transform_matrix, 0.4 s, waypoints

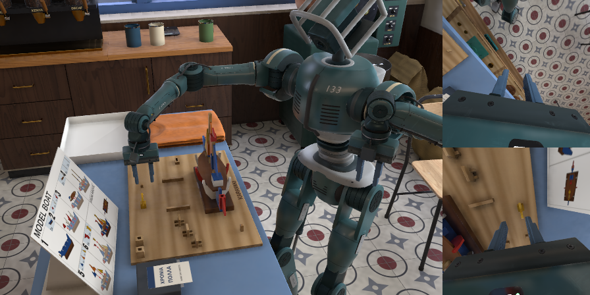R 587 -313 985, -1 1 -100, 87 -49 -1, 38. L 271 299 1153, -1 0 -100, -26 96 0, 32. Base. Camera 1184 785 1809, -56 -66 -50, -76 65 -1
right matrix: 0.493 0.870 -0.008 0.587 0.870 -0.493 0.010 -0.313 0.005 -0.012 -1.000 0.985; gripper: 0.038
left matrix: -0.964 -0.265 -0.008 0.271 -0.265 0.964 0.001 0.299 0.007 0.002 -1.000 1.153; gripper: 0.032
base: 0.000 0.000 0.000

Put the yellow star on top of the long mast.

right matrix: 0.493 0.870 0.004 0.600 0.870 -0.493 0.005 -0.319 0.006 0.001 -1.000 0.949
left matrix: -0.964 -0.265 -0.008 0.270 -0.265 0.964 0.000 0.299 0.008 0.002 -1.000 1.153
